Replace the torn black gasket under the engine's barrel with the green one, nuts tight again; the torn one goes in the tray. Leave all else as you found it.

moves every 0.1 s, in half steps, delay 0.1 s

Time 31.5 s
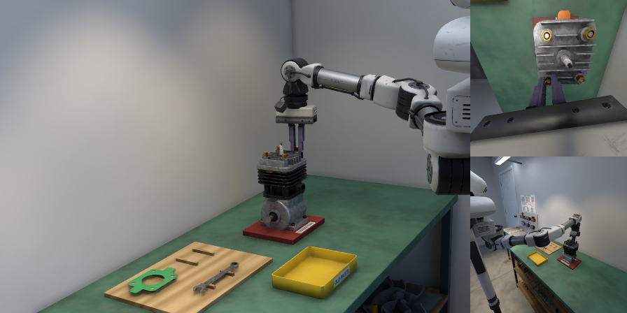C514 R539610693500600500401500517012e610569640

R500498500502388500510
R500498500502428500508
R500498500500472500500
hold
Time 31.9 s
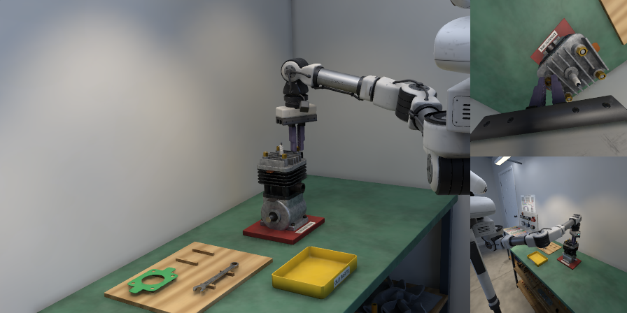C514 R539610693500600500411500454013e610570640

R500500500
hold
hold
hold
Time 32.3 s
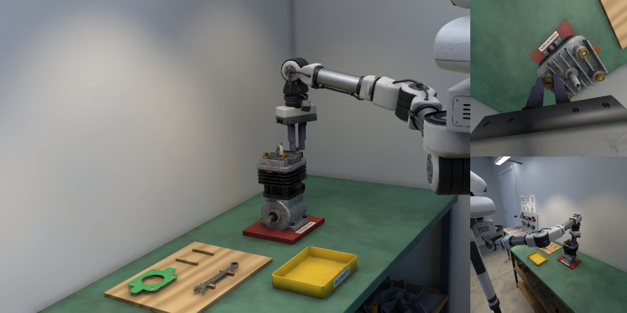C514 R539609693500600500411500454020e609570640

R500500500500550500500
R500500500500598500500
R500500500500618500500
R500500500498618500500
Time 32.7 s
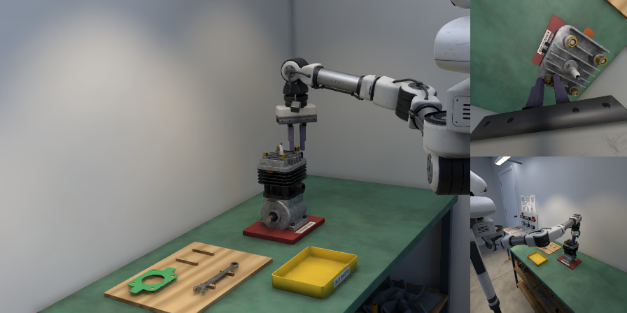C514 R539610693500600500400500508020e610569640

R500500500498620500500
R500500500500620500500
R500500500500620500500
R500500500500620500500
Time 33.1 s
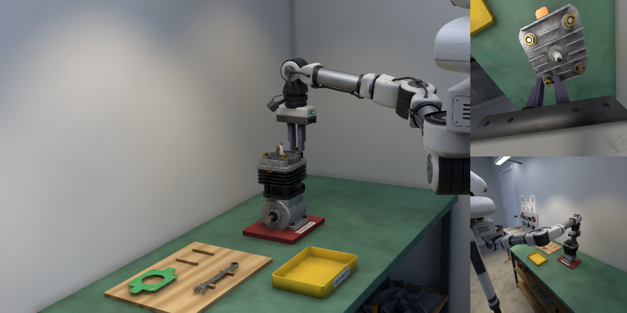C514 R539610693500600500442500582020e610567640

R500500500500620500500
R500500500500618502500e502502502
R500500500500618502500
R500500500498620500500
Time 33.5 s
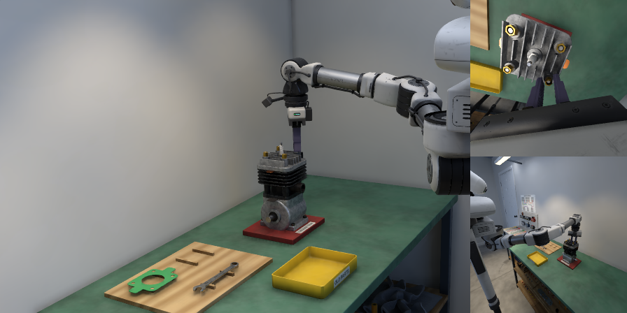C514 R539610693500600500525500597020e610567640

R500500500498620500500
R500500500500620500500
R502500500500620500500
R500500500500620500500
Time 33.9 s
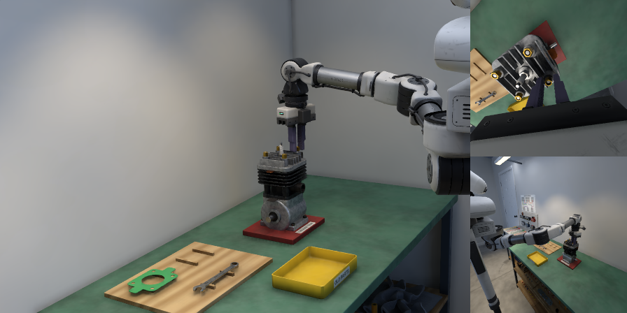C514 R539610693500600500590500543020e610565639

R500500500498618500500
R500500500498618500500
R500500500500620500500
R500500500500620500500
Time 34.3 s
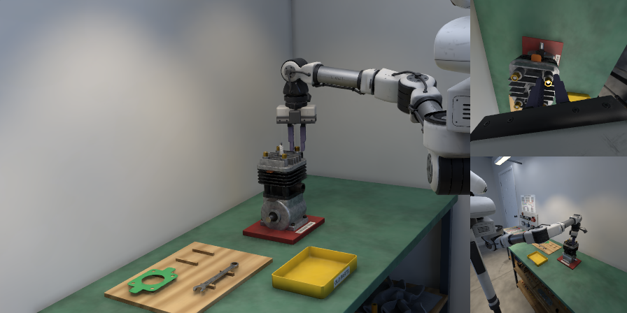C514 R539610694500600500591500458020e610563639

R500500500500620500500
R500500500498620500500
R500500498498620500500
R500500500500612500480
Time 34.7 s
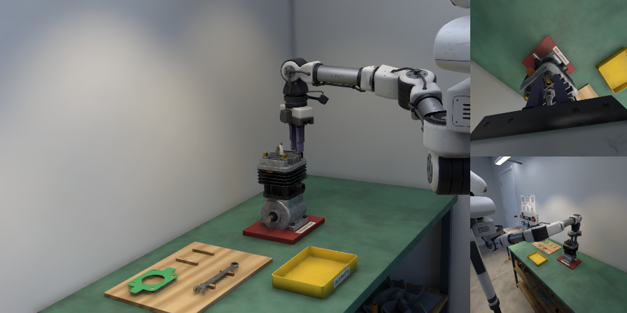C514 R539610693500600500526500404020e610560638

R500500500500570500500
R500500500500526500500
hold
R500500500500492500500
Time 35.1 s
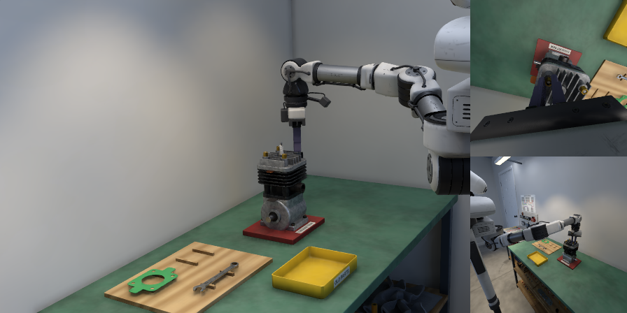C514 R539610693500600500495500400012e609559637

R500500500500452500500
R500498500500410500500
R500498500500390500500
R500498500502386500500
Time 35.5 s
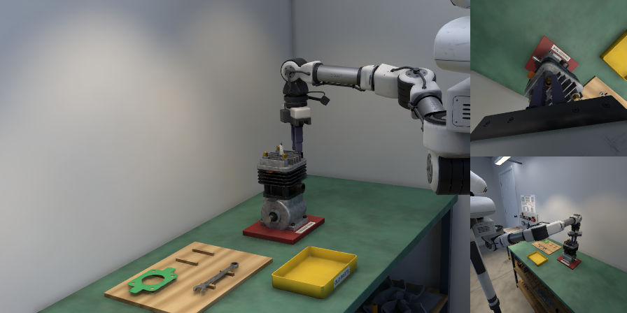C514 R539610694500600500547500412012e609560638

R500498500502384500500
R500498500500384500500
R500498500500384500500
R500498498502384500500
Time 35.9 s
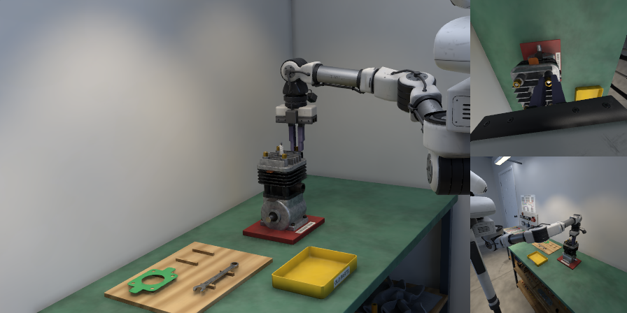C514 R539610694501600500597499477012e609563639

R500496498502384502500
R500496498500384500500
R502496500500384500500
R502496500500384500500
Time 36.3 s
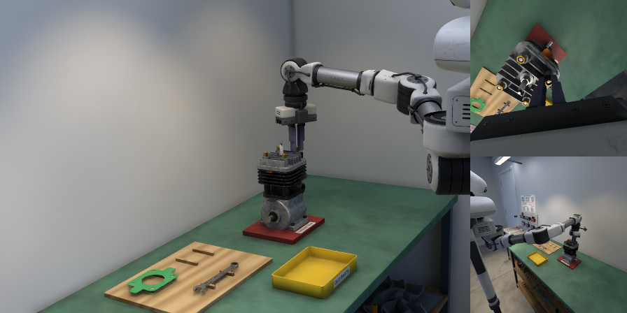C514 R539610694500600500582500557012e610565639

R502496500500384500500
R502496500502384500500
R502496500502384500500
R502496500500384500500
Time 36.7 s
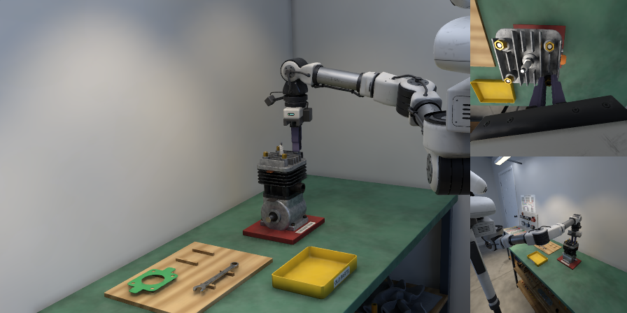C514 R539610693500600500511500599012e610566640

R502496500500384500500
R502496500502386500500
R502494500502386500500
R502494500502384500500
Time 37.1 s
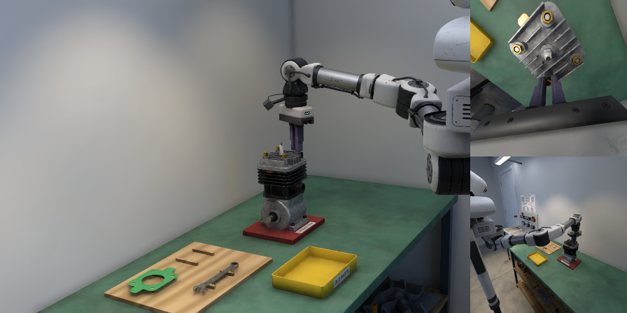C514 R539610693500600500434500575012e610568640

R502494502502384500500
R502494502502384500500
R502494502502384500500
R500494502502392500500
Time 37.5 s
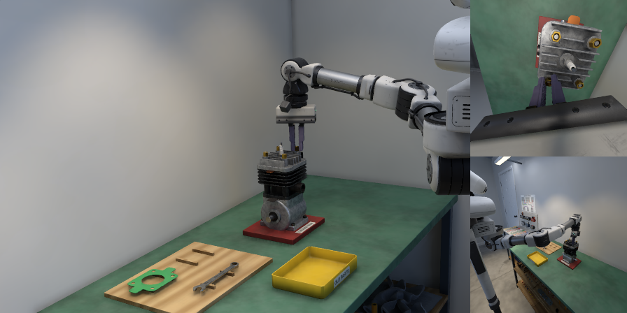C514 R539609693500600500400500499012e610569640

R500494500502432500500
R500500500500474500500
hold
hold
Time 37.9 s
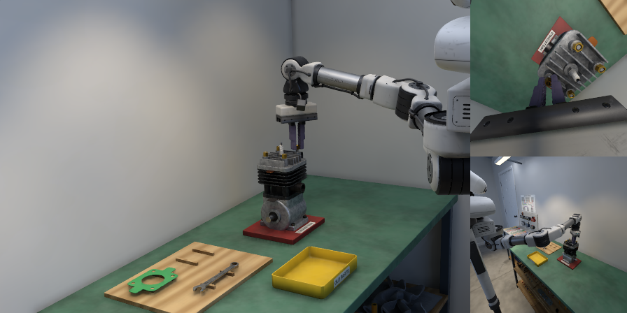C514 R539609693500600500405500469012e609569640

R500470500500514500500
R495442492500528500500
R480446458500540500500
R463472419500546500500
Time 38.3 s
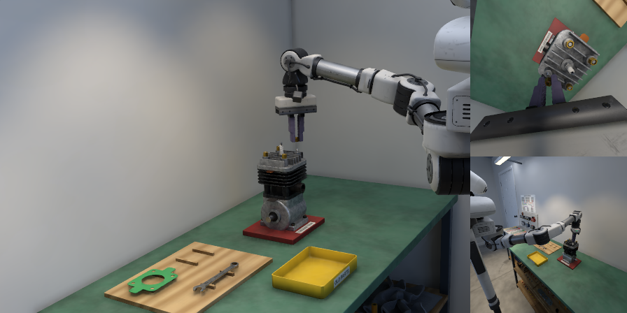C514 R538600690500600500401500486012e608564639

R453490396500550500500
R450498388498552500500
R448502386496552500500
R448504388498550500500
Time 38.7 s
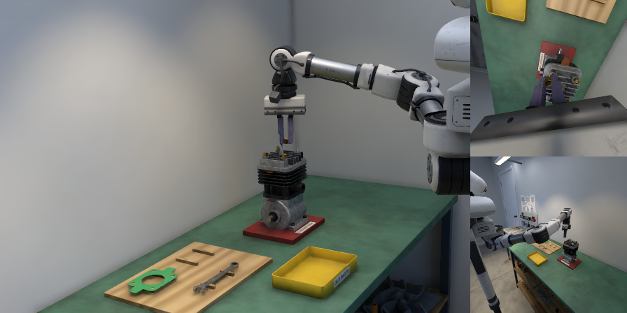C514 R527599668500600501403500524012e610562638

R453516398498550500500
R461532413498552500500
R471556436498552500500e488518505
R478578456498552500500e493532509
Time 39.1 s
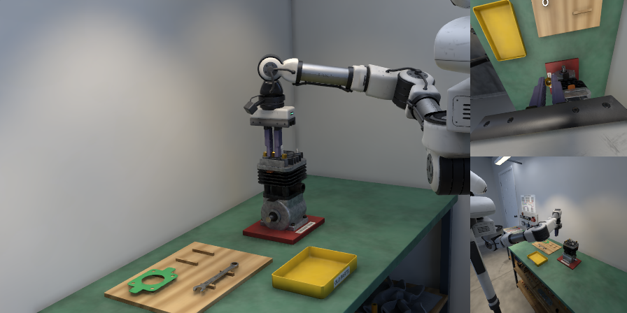C514 R519606649500600501418500557012e607562638

R488600477498552500500
R497614492500552500500
R500622498500552500500
R500624500500550502500
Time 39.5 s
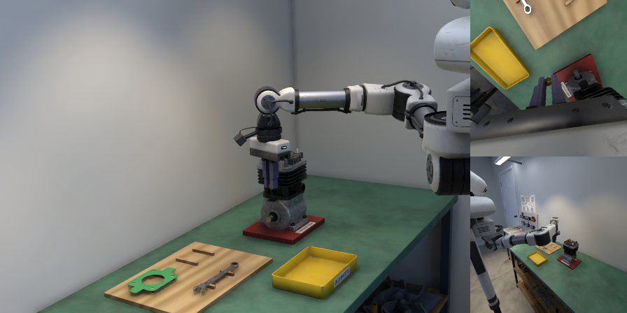C514 R517629646501600500445500584012e607571641

R500624500500550502500
R500624502500552500500
R500624500500552500500
R500618500500548500500
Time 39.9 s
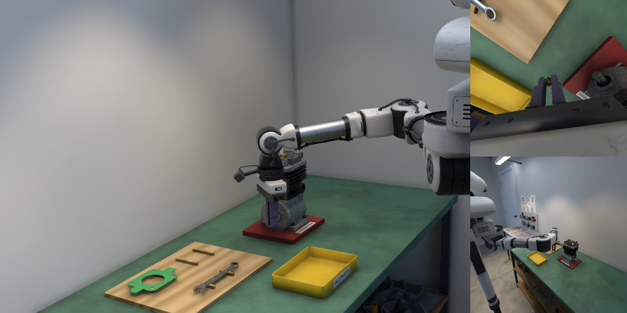C514 R517656646501600500480500598012e606583642

R500588500500532500500
R500552500500516500500
R500526500
R500512500
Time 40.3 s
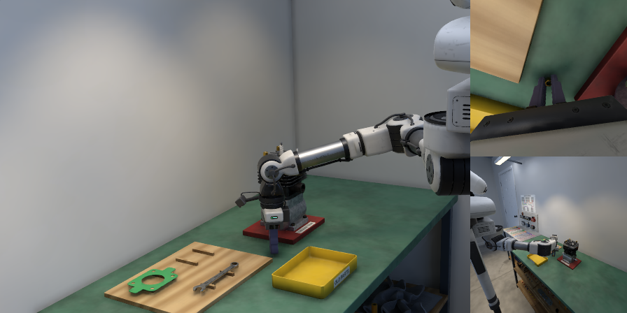C514 R517669646500600500495500600012e605590642

R500504500
R500504500500500500500
hold
hold
R500504500500500500510
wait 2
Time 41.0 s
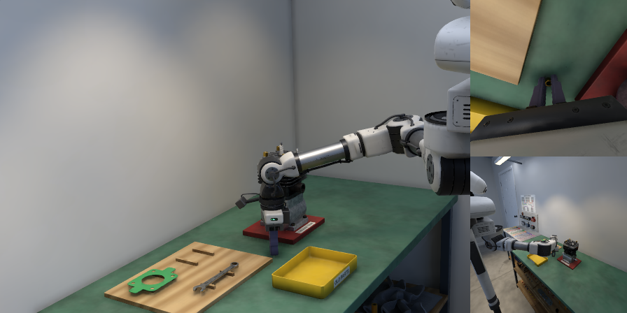C514 R517669646500600500496500600014e605590642

hold
R500496500500506500500
R500482500500514500500
R500452500500532500500e508482501
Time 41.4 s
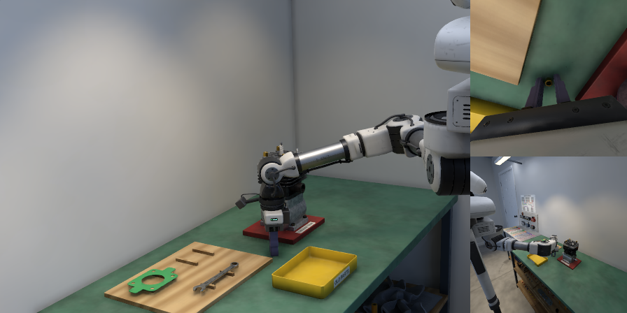C514 R517669646500600501499499600022e605589642

R500418500498554500500
R500396500498570500500
R500384500500578500500
R500380500500582500500
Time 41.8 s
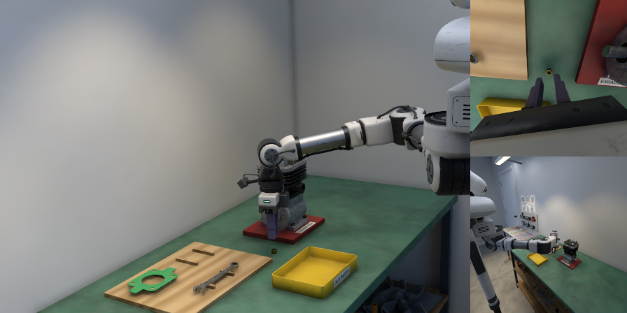C514 R517651646500600500539500592022e607579642

R500378500500582500500
R500378500500582498500
R500378500498584498500
R500384504498584500500
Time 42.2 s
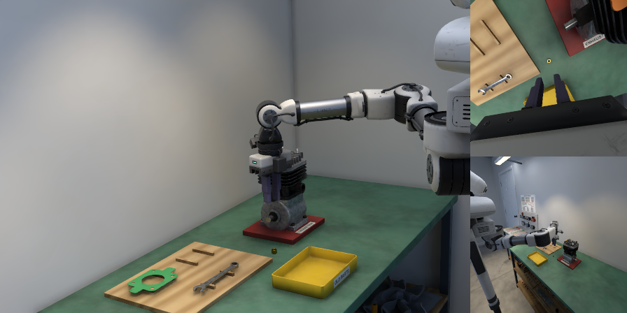C514 R517625646500600501585500553022e607564639

R499392512500584500500
R498408528500584500504
R498426546500582500500
R496450571500582500500e477478490
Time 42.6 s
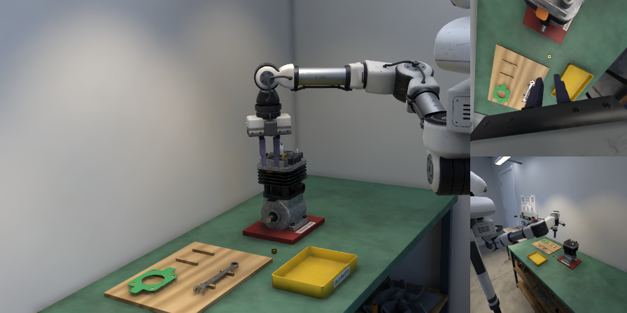C514 R517603650500600500600500494022e605552635

R496472595500584498500
R495488611498584500500
R496496619500582500500
R497508609502578500500
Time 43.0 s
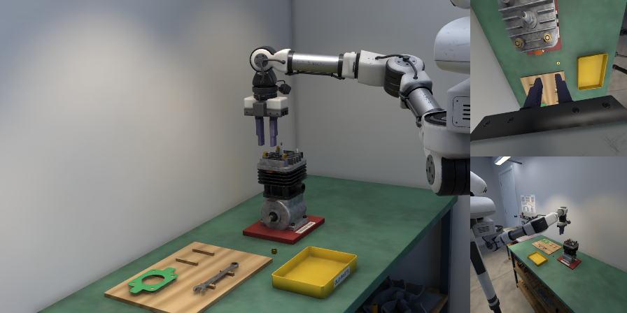C514 R516597670500600499578500438026e596552634

R497526587502568500500
R499530554502548500500
R500518524502522500500
R501504506
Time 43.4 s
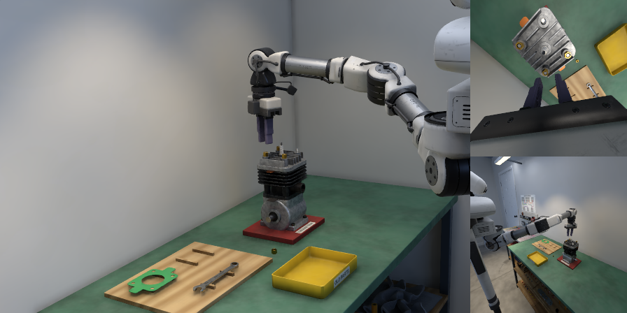C514 R516601686500600500545500411026e589556634

R500500500500500500500
hold
hold
R498526502500498500497
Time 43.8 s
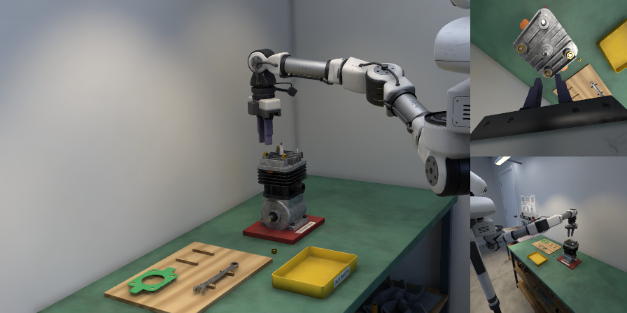C514 R516601686500600500545500410026e589556634

R498548502500498500497
R500548502
R500528500
R500512500
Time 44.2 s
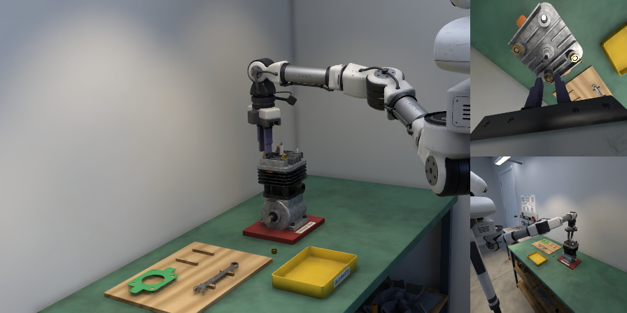C514 R516609686500600500545500411023e590559636

R500504500
hold
R500500500500500500477
hold
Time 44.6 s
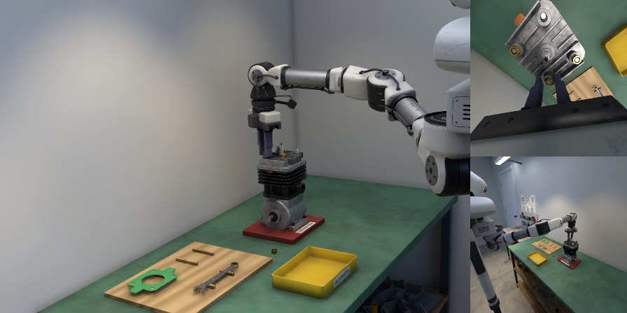C514 R516610686500600500545500411016e590559636

hold
hold
R500498500500498500500
R500498500500486500500
R500498500500470500500
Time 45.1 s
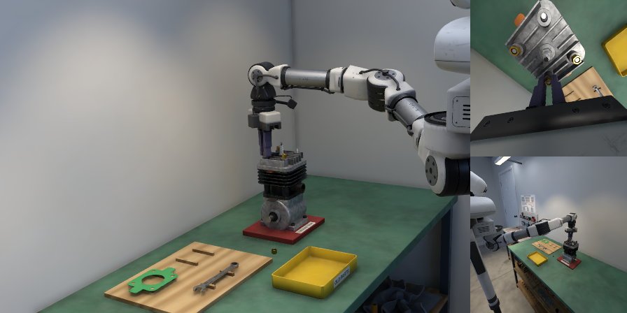C514 R516610686500600500549500413012e590560636

R500498500500462500500
R500498500500464500500
R500498500502478500500
hold
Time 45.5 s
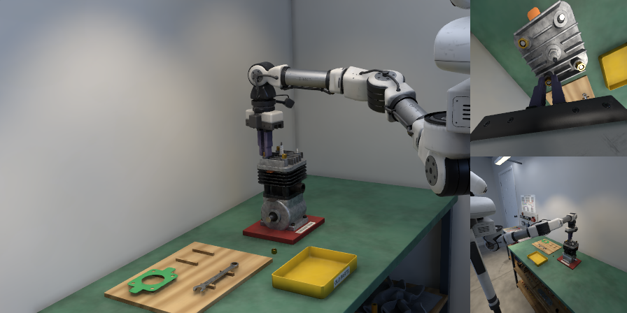C514 R516610686500600500567500426012e590560636

R500498500500498500500
hold
hold
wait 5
R500496500500454500500
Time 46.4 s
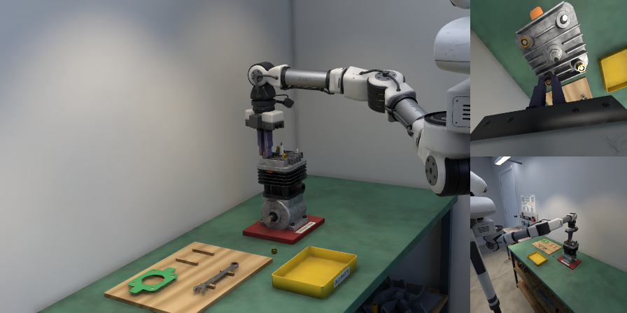C514 R516610686501600500568500427012e590560636

R500496500500410500500
R500496500500390500500
R500496500502388500500
R500496500502388500500
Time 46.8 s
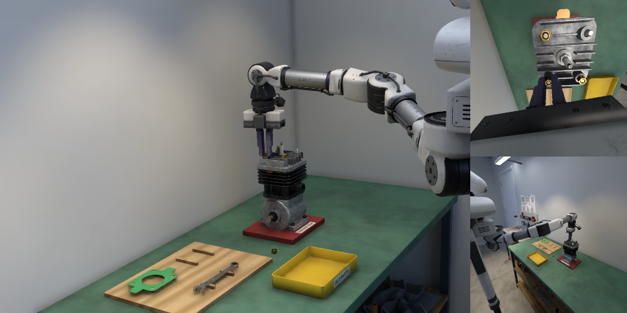C514 R516610686501600500598499480012e590562637

R500496500500388500500
R500496500500388502500
R500496500500388502500
R500496500500388500500
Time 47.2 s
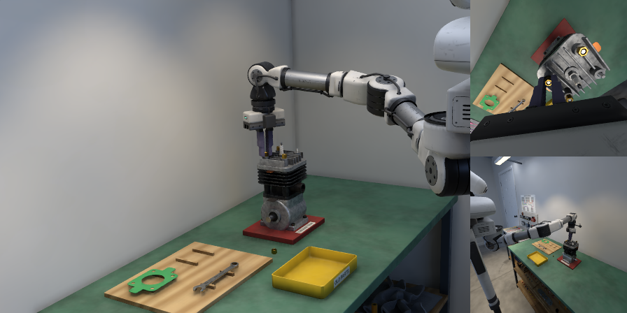C514 R516610686501600500581500558012e590564637

R500496500500388500500
R500496500500386500500
R500496500502386502500
R500496500502388502500
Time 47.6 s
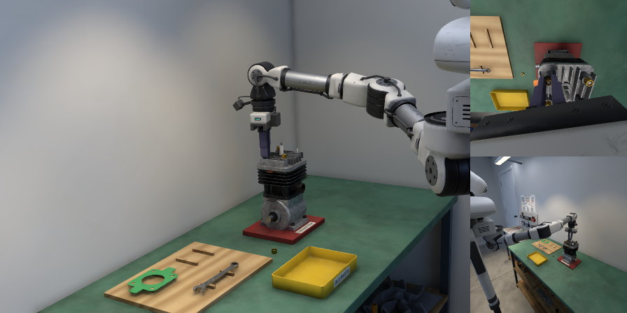C514 R516610686501600500512500599012e590565638

R500496500500388500500
R500496500500388500500
R500496500500388500500
R500496500502388500500
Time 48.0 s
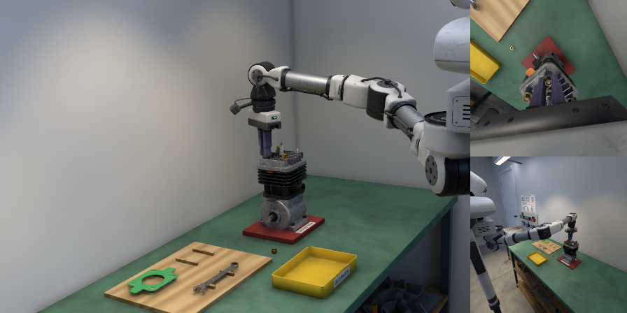C514 R516610686501600500436500577012e590567638

R500496500502388500500
R500496500500388500500
R500496500500388500500
R500496500500388500500
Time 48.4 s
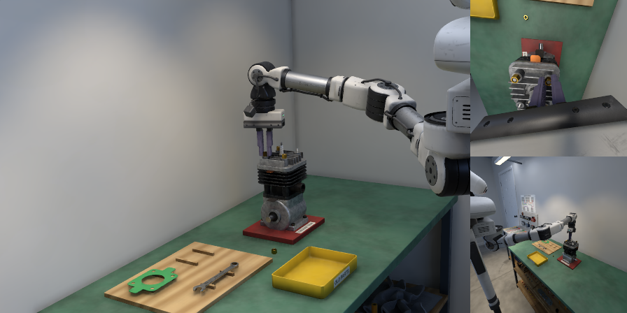C514 R516610686501600500400501506012e590568638

R500496500502394500510
R500496500502432500508
R500496500500474500500
hold
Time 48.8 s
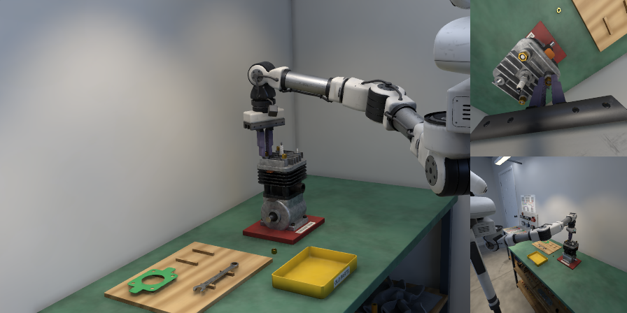C514 R516610686501600500415501448012e590568638

hold
hold
R500502500500508500500
R500502500500548500500
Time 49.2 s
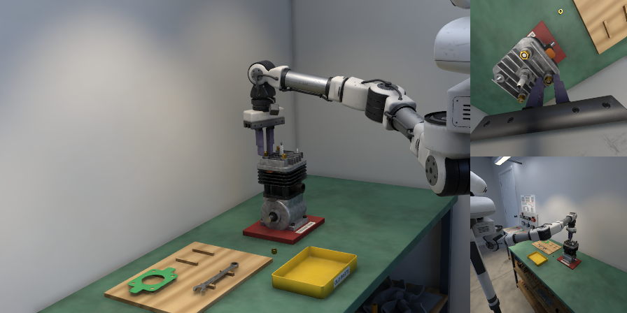C514 R516610686501600500415501448020e590568638

R502500500500592500500
R500500500500616500500
R500500500500620500500
R500500500498620502500
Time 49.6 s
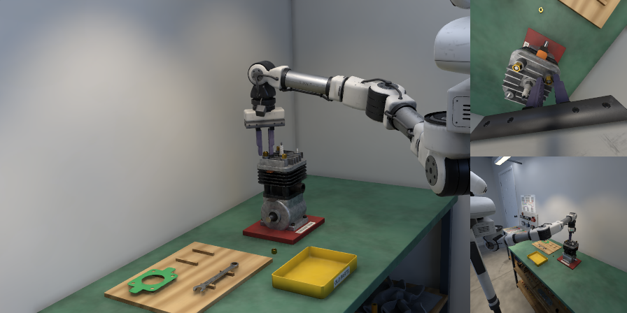C514 R516610686501600500401501512020e590567638

R500500500498620502500
R500500500500620500500
R500500500500618500500
R500500500500618500500
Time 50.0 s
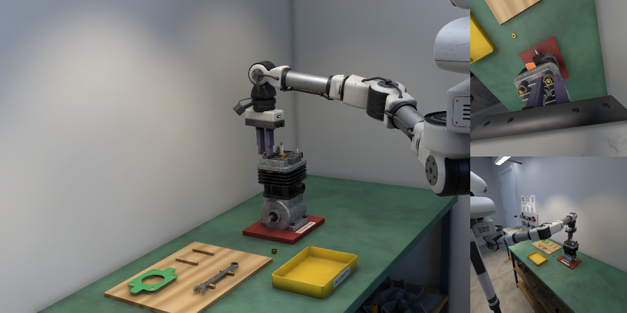C514 R516610686500600500445500584020e590566638

R500500500498620500500
R500500500498620500500
R500500500500620500500
R500500500500620500500
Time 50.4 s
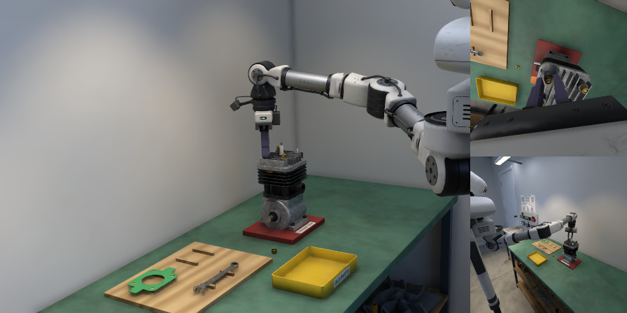C514 R516610686500600500528500596020e590564637

R500500500500620500500
R500500500500620500500
R500500500500618500500
R500500500498618500500
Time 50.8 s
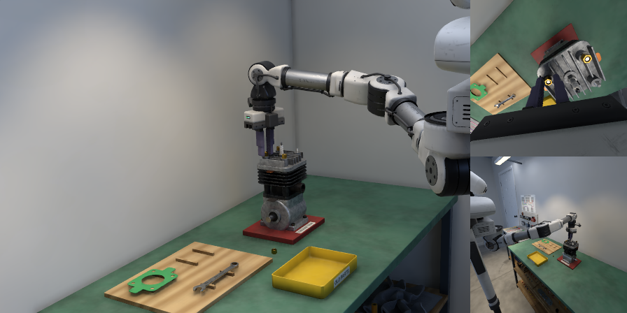C514 R516610686500600500592499540020e590562637

R500500500498620500500
R500500500500620500500
R500498500500620500500
R500500500500620500500
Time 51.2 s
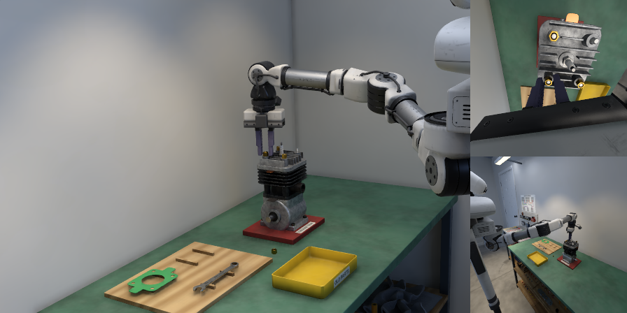C514 R516610686500600500589500455020e590560636

R500500500500620500500
R500500498498618500500
R500500500498610500480
R500500500500572500500
